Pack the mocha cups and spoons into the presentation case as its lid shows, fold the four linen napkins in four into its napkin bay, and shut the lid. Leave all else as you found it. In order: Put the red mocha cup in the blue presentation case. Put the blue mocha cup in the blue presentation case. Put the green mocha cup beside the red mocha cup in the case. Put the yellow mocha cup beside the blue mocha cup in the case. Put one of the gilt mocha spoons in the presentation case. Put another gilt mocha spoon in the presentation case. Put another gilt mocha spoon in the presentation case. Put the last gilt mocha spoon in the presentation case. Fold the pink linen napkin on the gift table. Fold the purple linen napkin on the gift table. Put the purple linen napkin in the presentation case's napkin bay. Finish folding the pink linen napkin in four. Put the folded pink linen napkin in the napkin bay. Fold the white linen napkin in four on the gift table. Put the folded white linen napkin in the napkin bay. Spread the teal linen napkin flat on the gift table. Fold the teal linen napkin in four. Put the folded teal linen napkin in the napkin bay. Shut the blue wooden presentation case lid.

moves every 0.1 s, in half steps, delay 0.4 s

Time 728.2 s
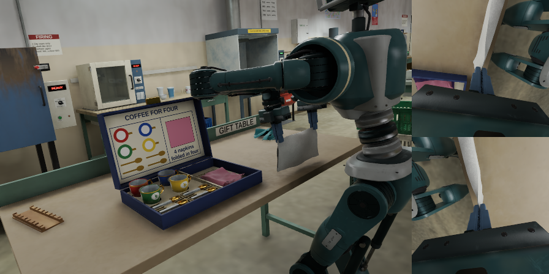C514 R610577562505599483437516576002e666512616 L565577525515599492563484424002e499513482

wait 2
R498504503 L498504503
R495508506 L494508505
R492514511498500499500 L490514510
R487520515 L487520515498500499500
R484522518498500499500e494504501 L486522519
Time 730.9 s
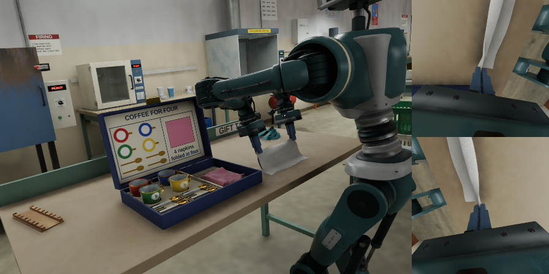C514 R592593583513595473439530573002e655519616 L548593546524595482561471427002e502521490

R483518520494500495500 L483520520494500495500
R483520520495500496500 L483520520494500495500
R486522519495500496500 L484520518495500496500
R484522518494500495500 L486522519495500496500
R485520517495500496500 L487520518495500496500
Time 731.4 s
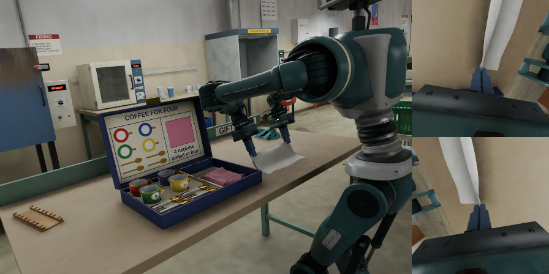C514 R587598588518593467440537571002e648523615 L543598552529593477559463428002e505525496

R490516513498500496500 L489516512495500496500
R494510508 L492510507
R498504503498500499500
R499502502
hold
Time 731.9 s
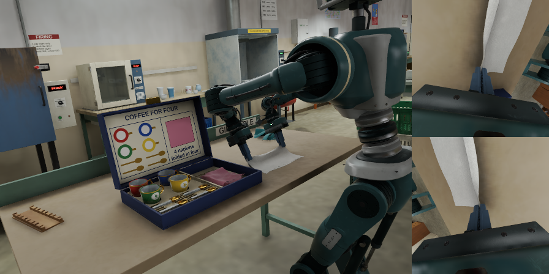C514 R583604593522590462442543569002e641527613 L539604557533590472558457430002e510529502

R500500500
hold
hold
R500502500500500500516 L499502502500500500516
R500504500 L499504502
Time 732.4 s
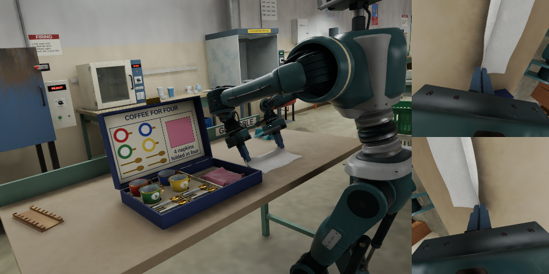C514 R582605594523589462442544569002e639528612 L538605558533590471557456431002e511530503

R500506500 L500506500
L500506500
R500502500
hold
hold
hold
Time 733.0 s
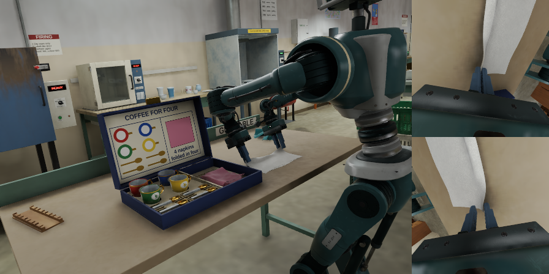C514 R582606594523589462443544569018e639528612 L538606558533590471557456431002e511530503

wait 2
R499502502 L499500502
R496502505502500501500 L496502505502500501500
R490504510505500504500 L493504510505500504500
R487504515508500506500 L488504513506500505500
R487504518508500506500 L485504517508500506500
R487504518508500506500 L484504518510500507500
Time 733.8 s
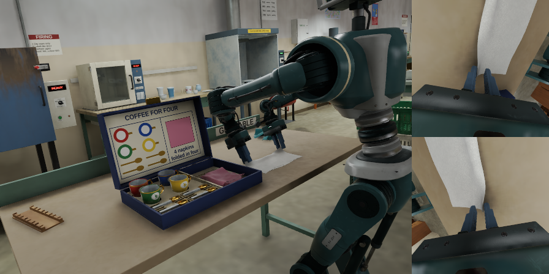C514 R582606595523590462443544569018e639528612 L538606558533590471558456431018e511531504

R485502517508500509500 L487502518510500507500
R487498515508500509500 L487496515507500508500
R492486511508500506500 L492486511507500508500
R496476505506500505500 L496478505506500505500
R500470500506500505500 L501472498506500505500
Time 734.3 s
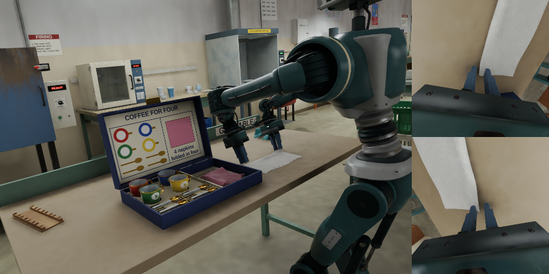C514 R579607599518593468440537572018e638528611 L535607562528593477560464428018e511530504

R504470495506500505512 L504470495506500505512
R510472490510500507500e524474511 L508470489508500509500
R516474482512500511500e533472512 L513474482512500511500
R519476477513500512500 L519476477514500511500
R519478477512500511500 L519478477513500510500
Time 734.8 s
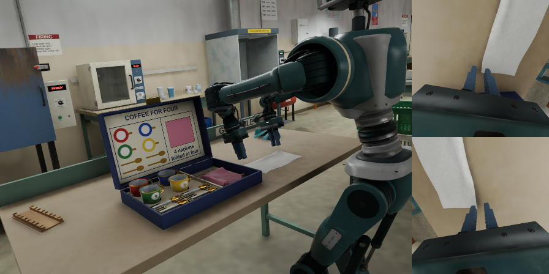C514 R577602600513596474438528574019e641525613 L533602564523596483561472426018e509527502

R515482483510500507500 L515482483510500507500e487478478
R510490490506500505500 L510490490505500504500
R504496495 L505496494
L501500498500500500500
L500500500
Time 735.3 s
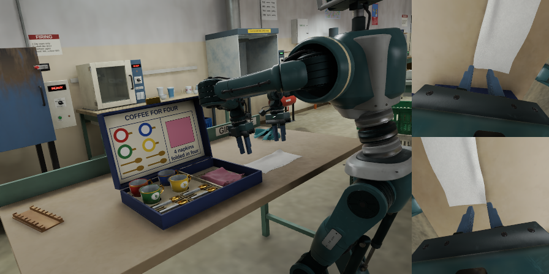C514 R582596595503599484436514576030e649519616 L537596559515599494563486424030e504522494

hold
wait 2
R502500494500496500518 L500500503500496503518
R505500486502490501500 L500500507500490503500
R509500477503482502500 L497500515501480506500
R514500471505474504500 L495500521501472506500
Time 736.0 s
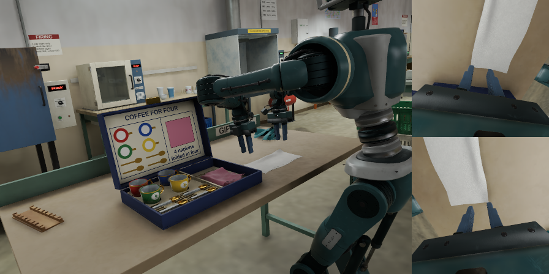C514 R582595594502599486436512576030e652518616 L538595558513599495563488424030e503519493

R517500463506468505500 L493500522501470508500
R517500460506466505500 L493498522501468508500
R517500460505466506500 L496498522501466508500
R517500460505468506500 L495498524501466508500
R517500460505468504500 L495500524501468508500
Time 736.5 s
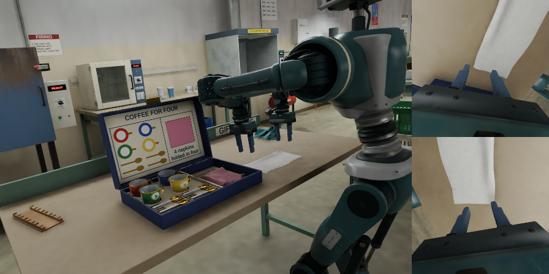C514 R585595589502599489425508566048e652517616 L537595561510599498575491435048e504519495

R514500461505466504500 L498500523501468508500
R509500462503466502500 L503502522501468506500
R501502461502466501500 L509502522498466503500
R497504463503466500500 L515502521497466500500
R495504464503466500500 L517502520497466500500
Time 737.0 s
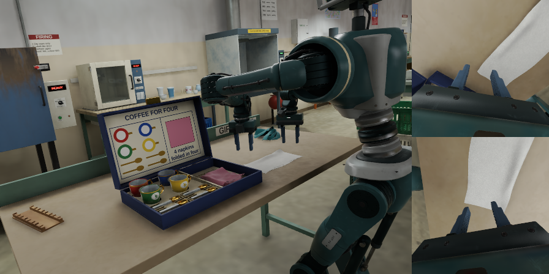C514 R589595578499600494408501540048e653517616 L536595567502600500592498460048e506519499

R494502461501468498500e464494495 L519502519497466500500
R494502461500468500500 L519502519497466500500
R493502462500466500500 L519502519497466500500
R493504465503466500500 L520502520497468500500
R490504470503466500500 L524504515497468500500
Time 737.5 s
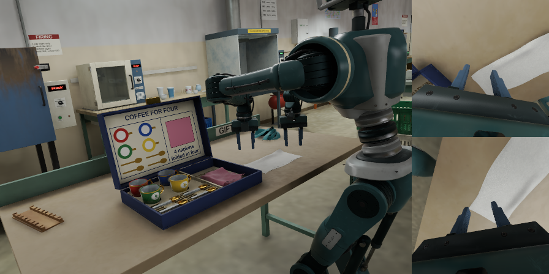C514 R589595568500600497400500510048e647518615 L539595573500600498600500490048e510520506

R486504472500466500500 L526504509497466500500
R479504477500466500500 L531504505498466499500
R476504482500466500500 L536504502498466499500
R473504485500466500500 L540506497498466499500
R473504485500466500500 L540506497500466500500
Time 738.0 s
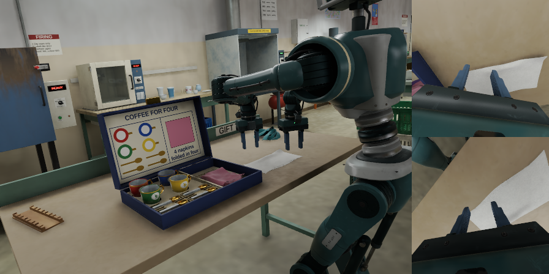C514 R587596559501600498402500479048e637517613 L545596577501600496598500521048e515521512

R474506488500468500500 L536508495500468500500
R476506492500470500500 L535508493500470500500
R482506497500478500500 L526506492500478500500
R488504499500486500500 L516504495500486500500
R496502499500492500500 L507502498500492500500
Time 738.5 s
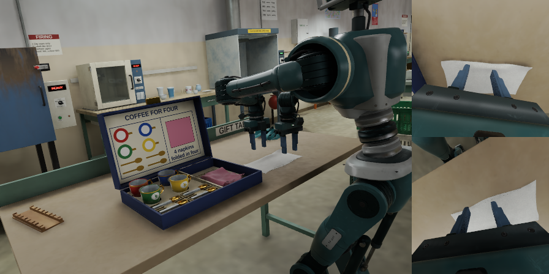C514 R581597555501600498414500449048e628518610 L555597577503600495586500551048e518523515

hold
R500500500
hold
hold
hold
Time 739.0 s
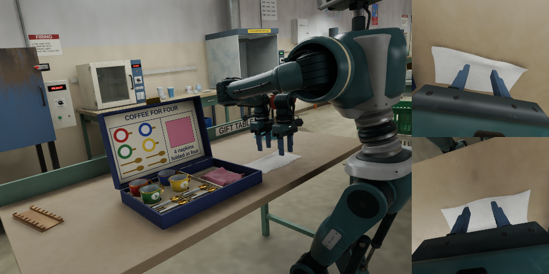C514 R577598554502600498423500437048e624518608 L559598576503600495577500563048e519524516

R500506500500502500500 L500506500
R500512497 L500512500500502500500
R499522494500502500500 L500520500500504500500
R499528494500504500500 L497526500502504501500
R499530494498504499500 L497530500502504501500
R501528496 L499528502
R500524497 L500524500
R500520500 L500520500
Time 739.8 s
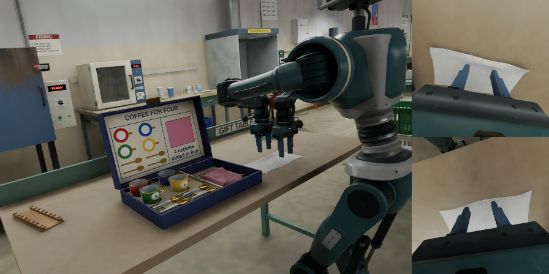C514 R577601553502600498422500438048e623520607 L559600576503600495578500562048e520526516

R500518500 L500518500
R500518500 L500516500
R500514500 L500512500
R500508500 L500508500
R502508501500502500500
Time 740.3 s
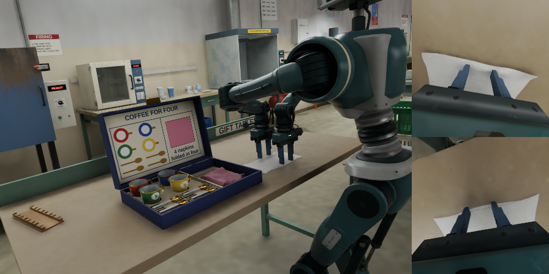C514 R577608553502600498421500439048e623524606 L559607576503600496579500561048e521529516

hold
hold
R502506501501500498490 L499502502500500500490
R502506501500500497490 L499502502500500500490
R502506501500500497490 L500502500500500500490
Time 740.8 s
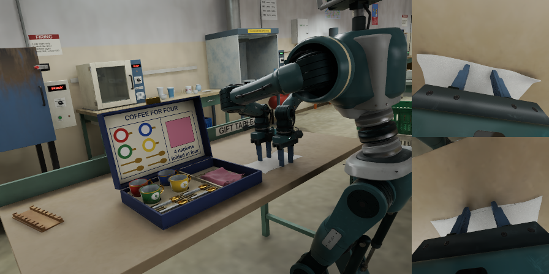C514 R577610552501600497421499439048e623525605 L559610576503600496579500561048e521531516

R503506502501500498490 L500502500500500500490
R503506502501500498490 L498502499500500500490
R503506502500500497493 L498502499499500502493
hold
hold
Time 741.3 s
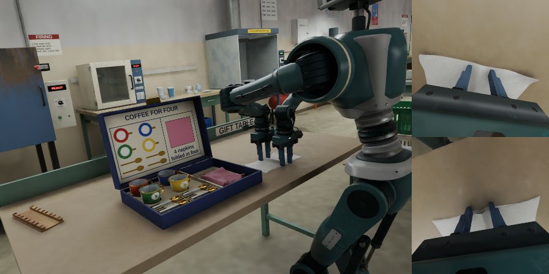C514 R577610552501600497421499439035e622526605 L559610576503600497579500561036e521531516

hold
R504508501501502498490 L499502502498500499490
R504508501501502498490 L499502502498500499490
R504506501500500497493 L500502500500500500493
R503506502500500497494 L500502500500500500494
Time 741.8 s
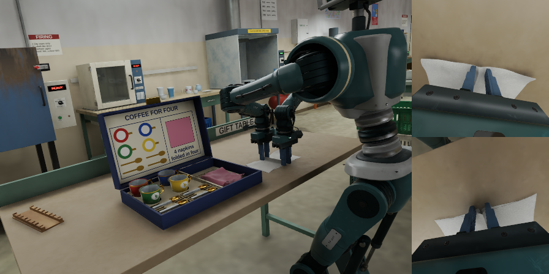C514 R577610552501600497421499439021e622525605 L559610576502600496579500561022e521531516

hold
L497502500500500500495
hold
hold
hold
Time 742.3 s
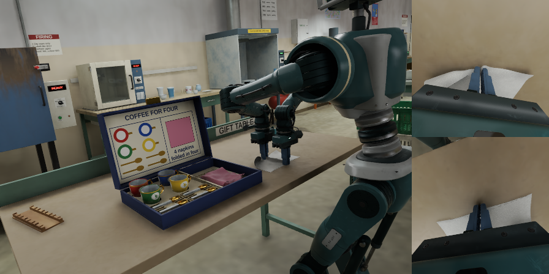C514 R577610553501600498421500439004e622525605 L559610576503600496580500561003e522531516

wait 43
L498500503
R503502500 L498498503
R503498500 L499494502
R503492500500500500495 L499488502
R501488498 L499486502
R501486498 L500486500
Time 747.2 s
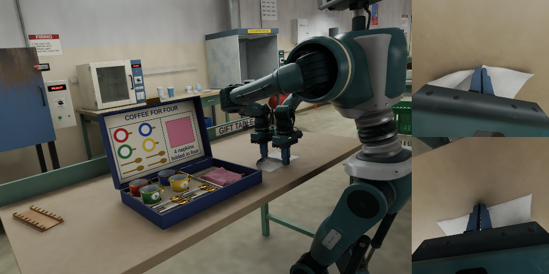C514 R577610553502600498421500439004e622525605 L559610576503600496580500560002e521531516

R501490498 L500490500
R500494500
L499498502
hold
hold
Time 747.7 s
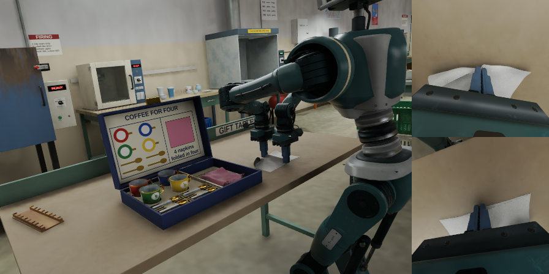C514 R577607553502600498420500439002e623524606 L559607576503600496580500561002e521529516

hold
R500494500 L500494500
R500488500 L500488500e498486503
R500476500 L499476502
R500468500 L499468502
R499462502e501468506 L498460503
R499460502e500472503 L498460503
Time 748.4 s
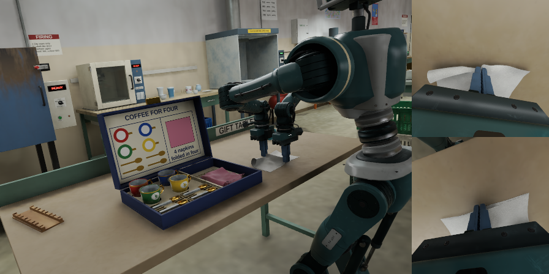C514 R577606553502600498420500439002e623523606 L559606576503600496580500561002e521529516

R499458502e505474506 L498460503
R499460502498498499500e505474506 L496460502500498500500
R496460505e503478502 L495460504500496500500
R495458506500496500500e506476505 L494458505500496500500
R498460506500496500500 L494458505500496500500
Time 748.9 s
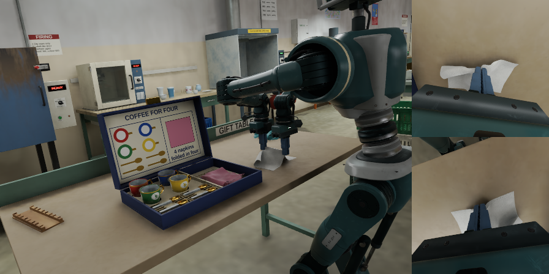C514 R577598553501600498420500439002e623518607 L559597576503600496580500561002e519523516

R498462506500496500500 L492462504500496500500
R495460506498496499500 L491460506500496500500
R498466506498496499500 L494464505
R496474505 L495472504500498500500
R499484502500498500500 L496484502500498500500
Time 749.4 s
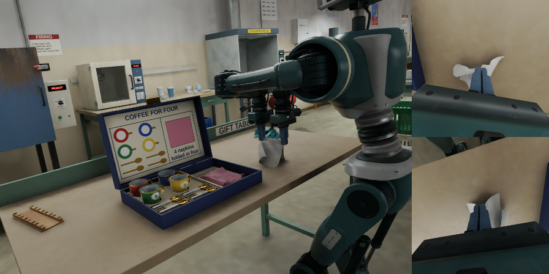C514 R576587555502600498422500438002e625511608 L557587577503600496578500563002e518518516

R499492502 L498492503
hold
hold
R501500498 L500500500
hold
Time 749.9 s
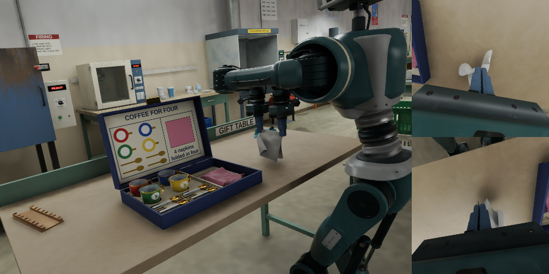C514 R575579556502600497424500435002e626507609 L556579578503600496576500564002e517514515

hold
hold
hold
R500494497 L498494499
R496486495 L496486495
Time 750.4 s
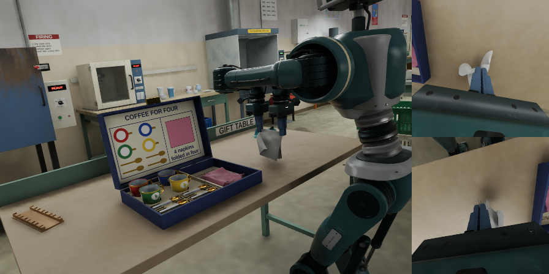C514 R575579556502600498424500435002e626507609 L556578578503600496576500565002e517513516

R494476491 L494474491
R494468488 L491466488
R493462485 L492462487
R493462485 L494464488
R494470488 L494472491
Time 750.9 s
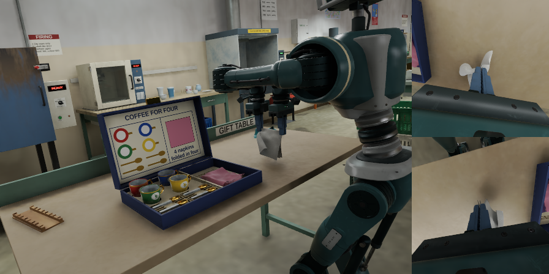C514 R575577556502600498424500435002e626506609 L556577578503600496576500565002e516513515

R498482493 L495482494
R500492497 L497490498
hold
hold
hold
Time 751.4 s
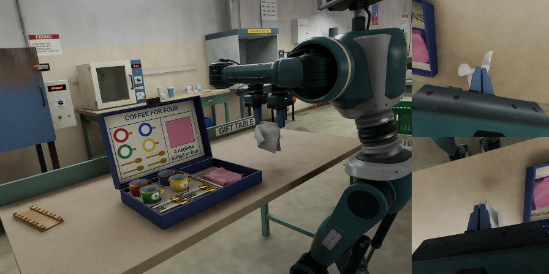C514 R573569553502600498424500435002e623502607 L554568575503600496576500565002e514508512

hold
R500500500 B500502500
B500506500
B500512500
B499518500
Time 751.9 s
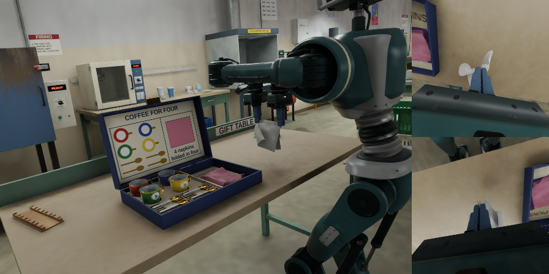C514 R573568552502600498424500435002e623501607 L553567574503600496576500565002e514508512

B499524500
B499528500
B499531500
B499533500
B499536500
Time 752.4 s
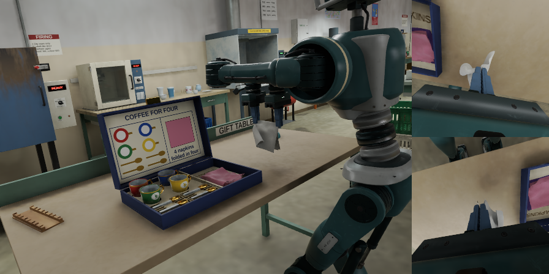C514 R569568549502600497424500435002e620501604 L550567572503600496576500565002e510508509

B499537500
B499537500
B499536500
B499534500
B499531500
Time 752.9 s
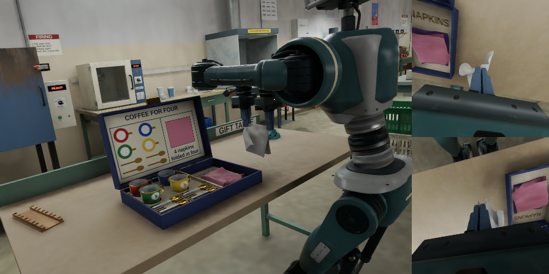C514 R557568538502600498424500435002e608501593 L538567560503600496576500565002e498508497

B499528500
B499524500
B499519500
B500514500
B500508500
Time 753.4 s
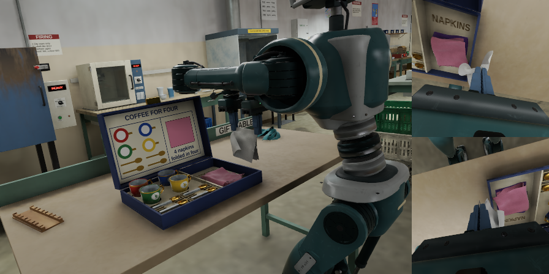C514 R544568525502600498424500435002e594501580 L524567547503600496576500565002e485508484

hold
hold
hold
R500500500 L500500500
hold
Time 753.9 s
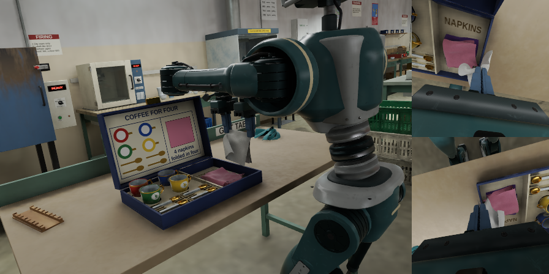C514 R537568519502600498424500435002e588501573 L517567541504600496576500565002e478508478

R497500498 L497500498
R492500491499500502500 L490500493499500502500
R481500481498500503500 L480500483498500503500
R472500474495500506500 L472500474495500506500
R465500467494498508500 L464500468494498508500
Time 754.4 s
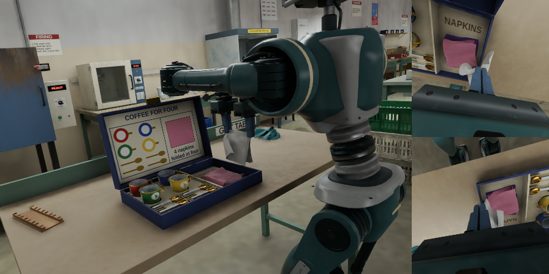C514 R537568519502600498424500435002e588501573 L518567541503600496576500565002e478508478

R462500464492498507500 L462500464494498508500
R460500463492500507500 L462500464494500508500
R460500463494500508500 L462500464492500507500
R462500464494500508500 L461500466492498507500
R462500464494500508500 L460500463494500508500
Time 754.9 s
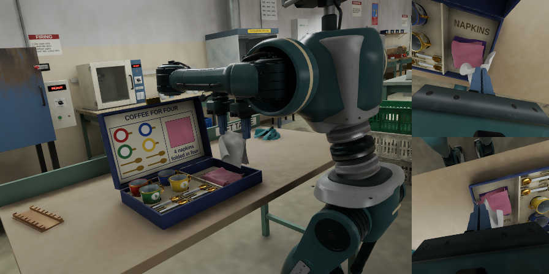C514 R531568514498600495424495435002e583502571 L512567536499600493576505565002e475507474

R460502463493500510500 L460502463493500510500
R461502461491498508500 L460502463491500508500
R462502464491498508500 L461504466491500508500
R460502463492500511500 L461504466493500510500
R462504464492500511500 L462502464493500510500
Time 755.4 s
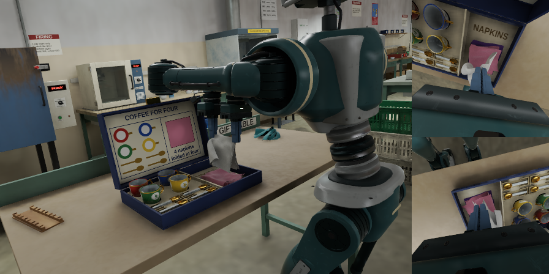C514 R521568504492599489425487436002e575505566 L502567526493599487575514565002e470505467

R463504465491500508500 L463502465493500510500
R470502473492500507500 L469502472494500508500
R480500480 L477502481495500506500
R490500490498500503500 L490502490
R496500495
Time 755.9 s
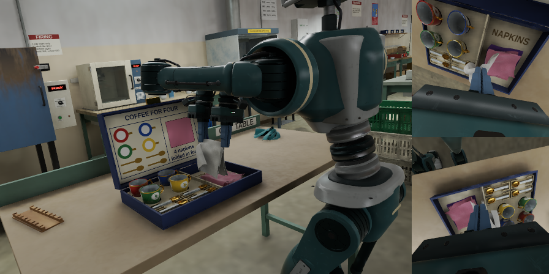C514 R510569493483597481427475437002e568509559 L490568516484597480573525563002e467504459

L500500500
hold
hold
hold
hold
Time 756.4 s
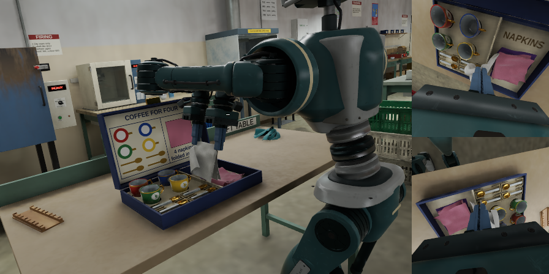C514 R506569490480596478428471438002e567510558 L487568512481595477572530562002e466504457

hold
hold
hold
hold
hold
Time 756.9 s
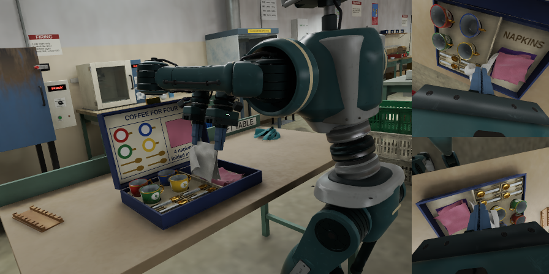C514 R506569490480595478428470438002e567510558 L487568512481595477572530562002e466504457

hold
hold
hold
hold
hold
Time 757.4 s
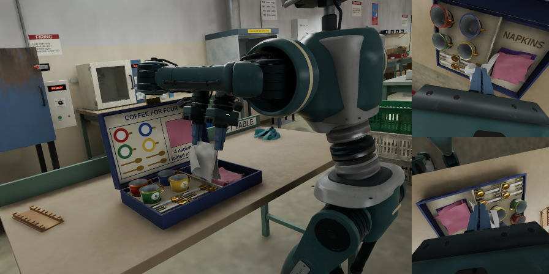C514 R506569490480596478428470438002e567510558 L487568512481595477572530562002e466504457

hold
hold
R497502498 L497502498
R492504494 L492504494
R487506488 L487506488
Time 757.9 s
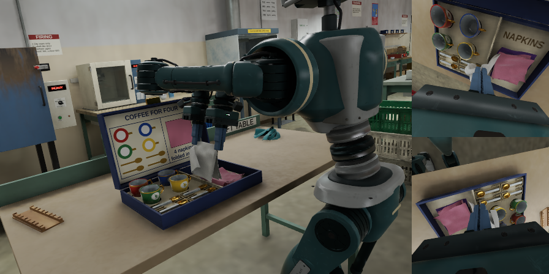C514 R506569490480596478428470438002e567510558 L487568512481595477572530562002e466504457

R485510484 L483508485
R486514485 L483512485
R488516489 L487518490
R492522494 L494524495
R498526499 L498526499
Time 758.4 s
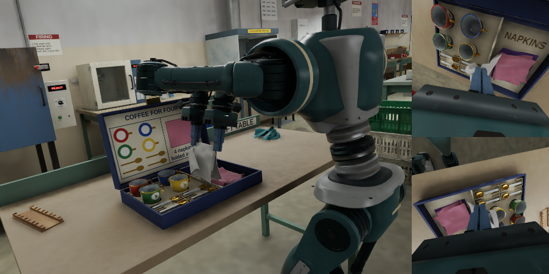C514 R504569489480596478428471438002e565511556 L485569511481595477572530562002e465504455

R503528502 L500528503
R505526504 L504526505
R508518509 L508518509
R515510513 L515510513
R520504517 L519504519
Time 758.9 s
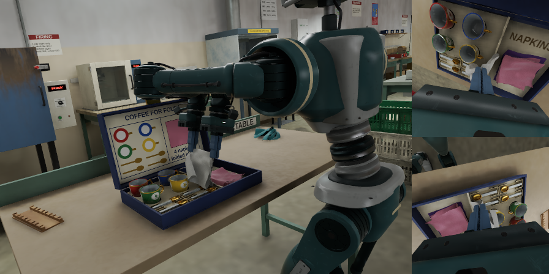C514 R502574486480596478428471437002e563513553 L483574508481595477573530562002e464507453

R523500519 L522500521
R522500521 L522498521e511496528
R522500521 L522498521e511494526
R523500519 L520500520
R523502519 L520502520
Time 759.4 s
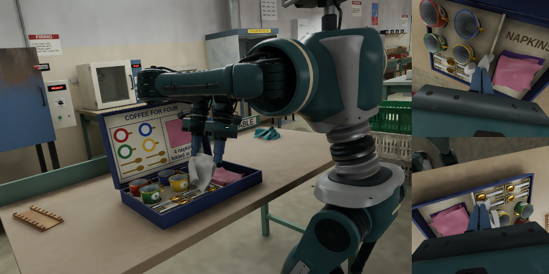C514 R505579489480595478428470438002e565515556 L485578511481595477573530562002e466509456

R520504520 L522504521
R521506518 L522506521
R521506518 L520506520
R520506517 L520504517
R515504513 L515504513
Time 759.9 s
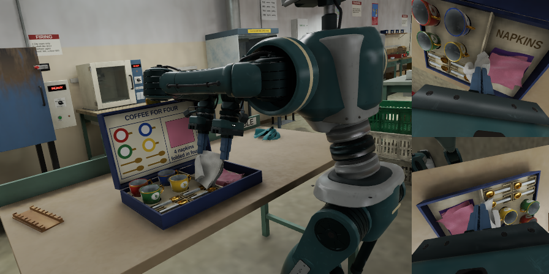C514 R510579494479595478428470438002e571515562 L491578516481595477573530562002e469509463

R510502510 L508504509
R505502504
L502500501
hold
hold
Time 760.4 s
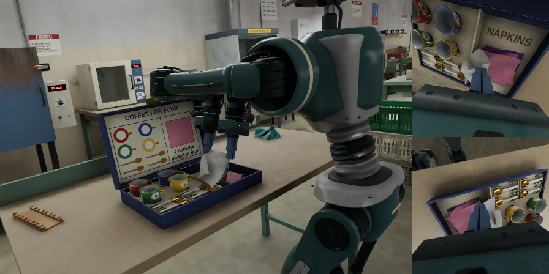C514 R515580499480595478428470438002e576515566 L496580521481595477573530562002e472510469

hold
hold
L497500500
R498498499
hold
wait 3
